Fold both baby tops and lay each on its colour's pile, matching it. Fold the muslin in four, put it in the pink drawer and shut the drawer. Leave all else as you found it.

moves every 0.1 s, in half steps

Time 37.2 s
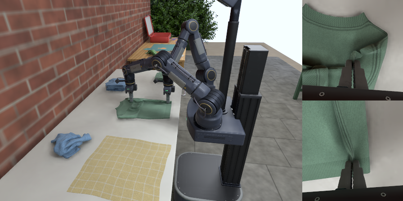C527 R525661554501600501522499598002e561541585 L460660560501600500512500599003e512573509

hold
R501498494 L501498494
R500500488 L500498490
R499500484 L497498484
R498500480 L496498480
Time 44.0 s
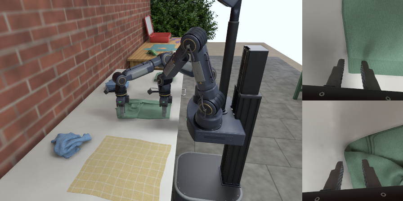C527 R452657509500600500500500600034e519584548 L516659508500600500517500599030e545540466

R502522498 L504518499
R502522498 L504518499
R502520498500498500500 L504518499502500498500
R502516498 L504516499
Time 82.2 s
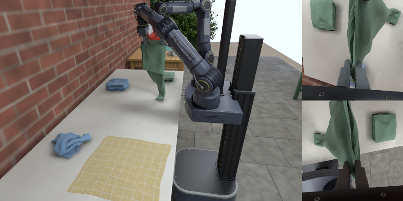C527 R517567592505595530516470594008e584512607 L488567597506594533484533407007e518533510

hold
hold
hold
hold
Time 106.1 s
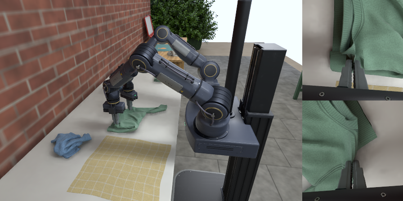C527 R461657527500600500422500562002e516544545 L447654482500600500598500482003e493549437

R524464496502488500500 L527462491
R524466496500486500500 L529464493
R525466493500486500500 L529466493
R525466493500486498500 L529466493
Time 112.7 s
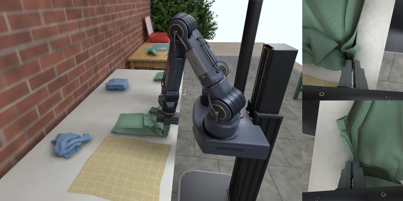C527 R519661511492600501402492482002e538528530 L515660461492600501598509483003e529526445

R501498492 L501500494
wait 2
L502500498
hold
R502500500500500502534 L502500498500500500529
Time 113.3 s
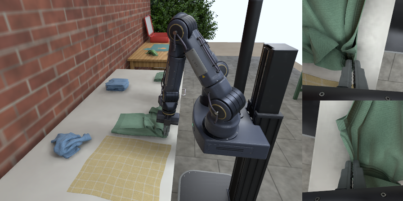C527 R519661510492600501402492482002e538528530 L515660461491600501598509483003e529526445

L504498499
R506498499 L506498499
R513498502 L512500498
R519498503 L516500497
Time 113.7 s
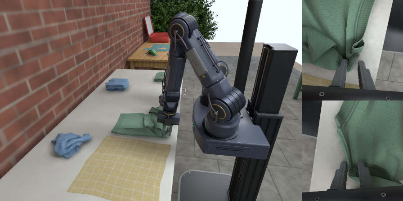C527 R520661511491600501402491482019e538528528 L516660460492600501598509483019e530525445

R521498502 L520496496
R518494501 L520492496
R516486501 L516486497
R513478504500502498500 L509478496500498500500
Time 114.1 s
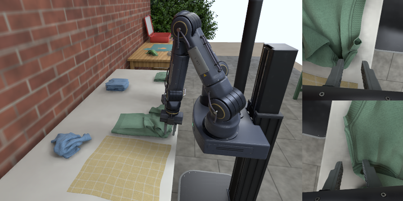C527 R524659511491600501402491482036e541526527 L520658460491600501598509483032e533524446

R506472513499508496500 L499470494501492496500
R503468526499516492500 L490464492501484492500
R501460536498524490500 L481454487500478490500
R504458542498528488500 L481450485500474488500
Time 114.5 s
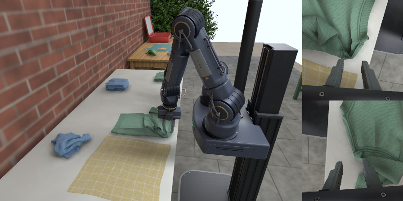C527 R524652517497600501400497496036e548524541 L517650458497600501600503496032e532521429

R502462542497530492500 L477450484501472492500
R499470539497532496500 L477460486499472496500
R497472539500532500500 L475464486500472500500
R497474539502532500500 L473466485500472500500
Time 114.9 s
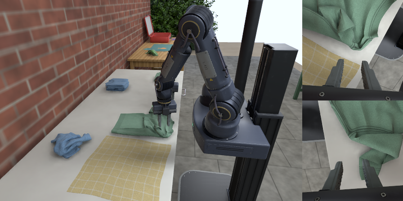C527 R524646525500600500401500516036e558521549 L512642455500600501599500514032e536518418

R497474537502532500500 L473466485500472500500
R497476537500534500500 L473466485500472500500
R497476537500534500500 L473466485500472500500
R497478537500534500500 L473468485500472500500
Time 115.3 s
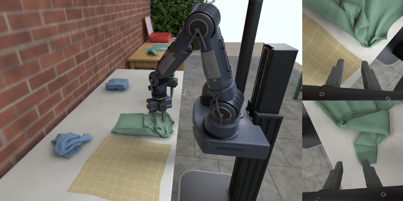C527 R522640534500600500410500543036e566519551 L505634451500600501593500537032e540517413

R496478535500532500500 L473470485500472500500
R496480533500532500500 L475474486498472500500
R496482531500532502500 L473474487498472500500
R496484531500532502500 L473476487500472500500
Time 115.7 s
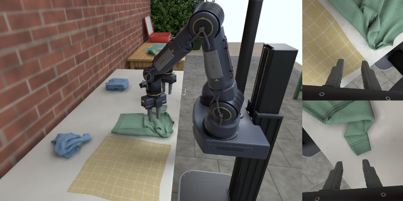C527 R521636541499600500422499563036e571518552 L499628448500600500583500555032e542516411

R496484531500532500500 L473478485500472500500
R495486529500532500500 L473480485500474500500
R495488527502532500500 L473482487500472500500
R496490525500532500500 L473484487500472500500
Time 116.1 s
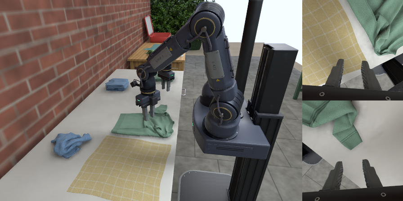C527 R520634547500600500438499578036e573517553 L494625446500600500572499570032e543516410

R494490523500532500500 L473486487500472500500
R494492521500530500500 L473490487500474502500
R495494517500528500500 L477494488500476502500
R497496515500524500500 L482496489500480500500
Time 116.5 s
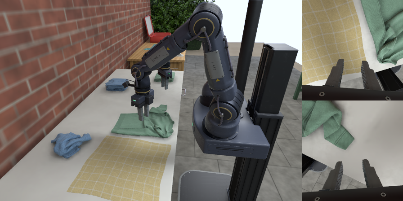C527 R518632552500600500459500591036e574517553 L488623443500600501555500583032e542516410

R498498511500518500500 L486496492500486500500
R499498506500512500500 L491498494500490500500
R501498504
hold
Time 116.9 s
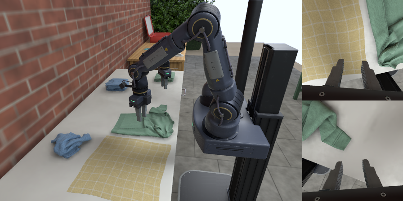C527 R518632553500600500466500594036e573518553 L486622442500600501550499587032e541517411

hold
R501508496500506500500 L506504511500496500500
R501516492500514500500 L512512522500492500500
R500526490500520500500 L516520534500490500500
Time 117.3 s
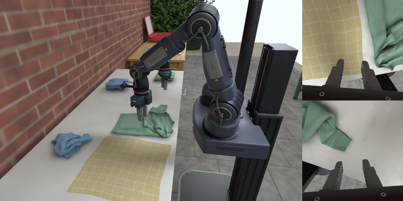C527 R518634553500600500472500596036e571518553 L487624445500600500547500588032e540517412

R500530490500526502500 L522526543500488500500
R500534488500528502500 L525528546500486500500
R500534488500528500500 L525526546500486500500
R500534488500528500500 L524526544500486500500
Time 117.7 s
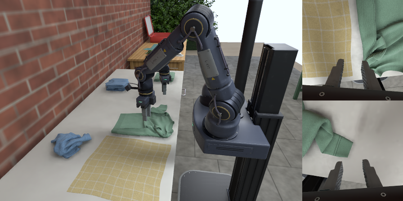C527 R517641551500600500490500599036e565520552 L491629454500600500539500592032e537518419

R499534486500528500500 L524526544500486502500
R499534486500528500500 L525528546500486502500
R500534488500528500500 L525526546500486500500
R500532488500528500500 L524526544500486500500
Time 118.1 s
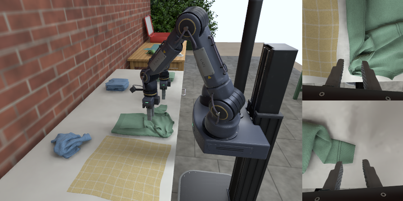C527 R517650548500600500513500599036e557522550 L496636465500600500528500596032e535519428

R500534488500528500500 L522526545500486500500
R500530488500526502500 L522524541500488500500
R500526490500522502500 L519520535502488500500
R501518492500516500500 L515516526502492500500
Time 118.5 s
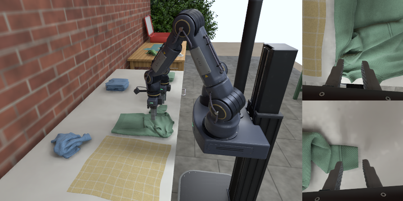C527 R517656546500600500531500595036e549525547 L500641473500600500519500598032e533521437

R501512494500510500500 L509510517500494500500
R502506498500506500500 L506504509
hold
hold
hold
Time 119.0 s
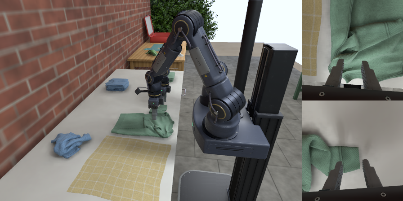C527 R516657545500600500534500594036e547526547 L501642475500600499517501599032e533522440

L496502513502494500500
R502498498 L489504528502488500500
L484510544500482500500
L478514555500474502500
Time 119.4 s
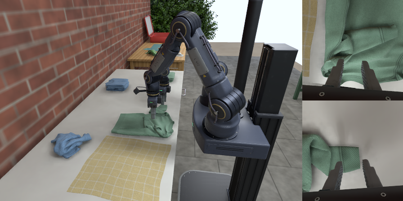C527 R516657545500600500534500594036e547526546 L499643481500600500509500600032e531524444

L476518559500472502500
L476522559502474500500
L476526557502478500500
L475530551502482500500
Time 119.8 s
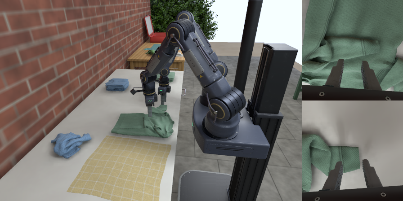C527 R516657545500600500534500594036e547526546 L493648494500600500490500599032e528531455

L478530545500486502500
L482528536500488502500
L489522527502492500500
L491516518502494500500
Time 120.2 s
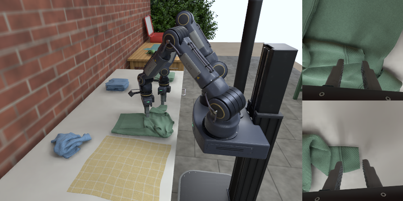C527 R517657545500600500534500594036e547526546 L489655502500600500481500598032e525538463

L496508509
hold
hold
hold
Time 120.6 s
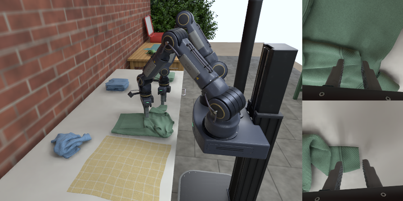C527 R517657545500600500534500594036e547526546 L488656503500600501479499598032e525539464

R502504498
R502514500
R502524500
R504526499
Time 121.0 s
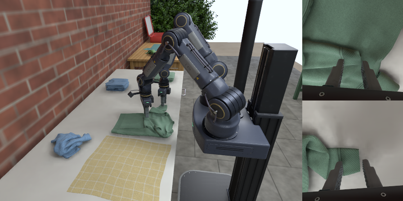C527 R517661545500600500534500594036e544528546 L488656503500600501479499598032e525539464

R502520500
R502510498
R502504498
R502502498
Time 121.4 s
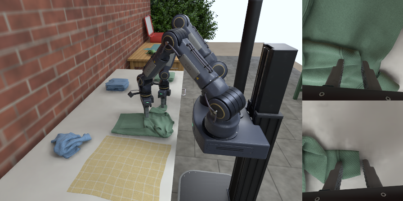C527 R517663545500600500534500594036e541530546 L488656503500600501479499598032e525539464

R502504498
R502504498
hold
hold
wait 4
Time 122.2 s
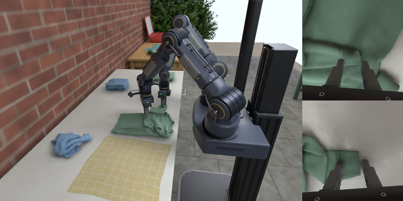C527 R517664545500600500534500594036e541530547 L488656503500600501479499598032e525539464

R502502498502498500492
R501502496
R501502492
R500502490500500500492
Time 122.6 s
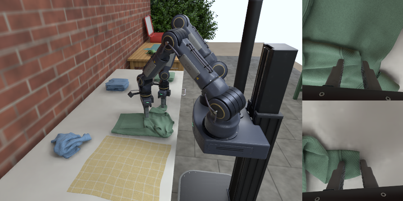C527 R516664545500600500533500594028e541530546 L488656503500600501479499598032e525539464

R500502490
R498502490502500500492
R498504488
R499502492500502500494
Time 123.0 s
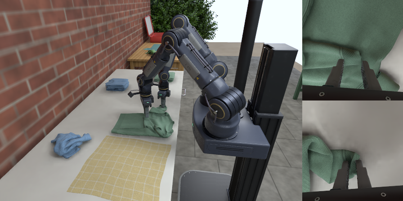C527 R516664543500600501533499594013e540530544 L488656503500600501479499598032e525539464

R501502492
R501504496500500500497
R501504496
hold
hold
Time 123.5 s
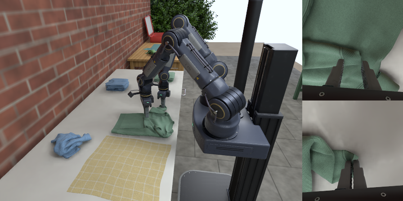C527 R516664542499600500534500594003e540530544 L488656503500600501479499598032e525539464

hold
L500504500500498500500
L498512500500496500500
L498518502500494500500
L499522504498492500500
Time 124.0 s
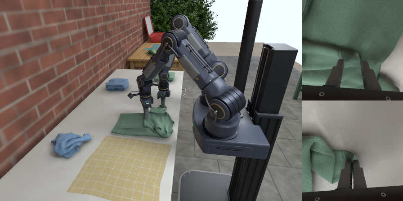C527 R516664542499600500534500594003e540530544 L488658504500600501478500597032e524541466

L499522504498490500500
L498520502500492500500
L498512502
L500508500500496502500
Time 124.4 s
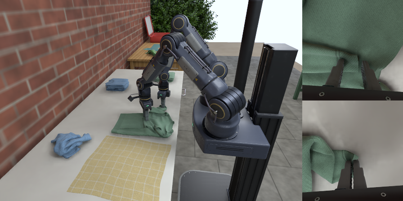C527 R516664542499600500534500594003e540530544 L487662505500600500472500596032e523544468

L500504500
hold
hold
hold
L504500497500500500492
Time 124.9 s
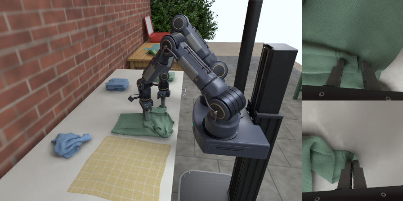C527 R516664542499600500534500594003e540530544 L487663505500600500470500596032e523545469

L503500495
L503498493
L504498489
L504500489502500500492
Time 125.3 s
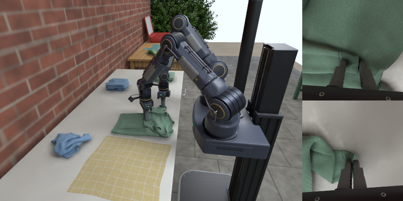C527 R516664542499600500534500594003e540530544 L487663504499600500470500596024e523544468

L504500489
L502500491500500500493
L503500493
L503500495500500500496
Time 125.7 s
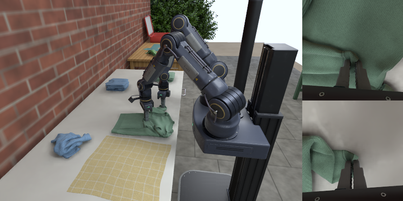C527 R516664542499600500534500594003e540530544 L488663502500600500470500596004e523543468

hold
L500500498500500500497
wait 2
L502498500
hold
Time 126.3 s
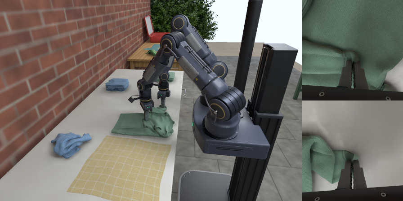C527 R516664542499600500534500594003e540530544 L488663502500600500470500596003e523543468

hold
L499492496500498500500
L499484496500494500500
L499474494502490500500
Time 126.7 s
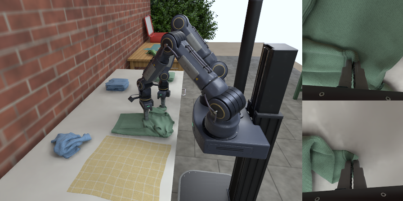C527 R516664542500600500534500594003e540530544 L488661502500600500468500595003e524542467

L497468492502488500500
L497468492500488500500
L499474494500488500500
L499480494500490500500
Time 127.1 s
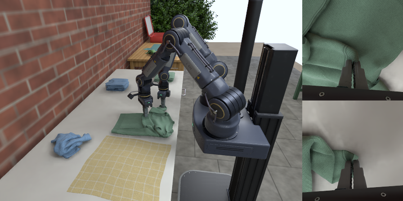C527 R516664542499600500534500594003e540530544 L487655501500600500459500591003e526539465

L499486494500494500500
L500492498
hold
hold
hold
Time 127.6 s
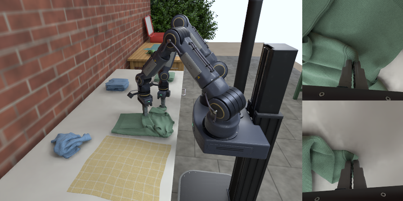C527 R516664542499600500534500594003e540530544 L487654500500600500458500591003e526538464

L493492495500492500500
L483486495500484500500
L474482493500476502500
L468484490500472502500
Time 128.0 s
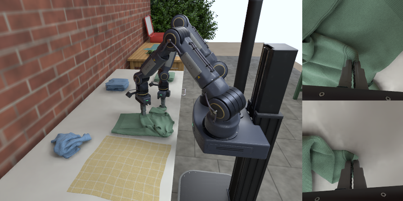C527 R516664542500600500534500594003e540530544 L483651499500600500449500586003e526537464

L463486488500470500500
L461492489500470500500
L459498489500472500500
L459502487500474502500
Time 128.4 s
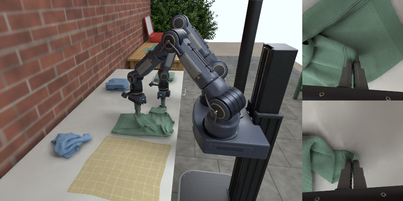C527 R516664542499600500534500594003e540530544 L475650497500600500431500573003e524540464

L459506487500476502500
L459508487502476500500
L461508485502476500500
L462512483500476500500
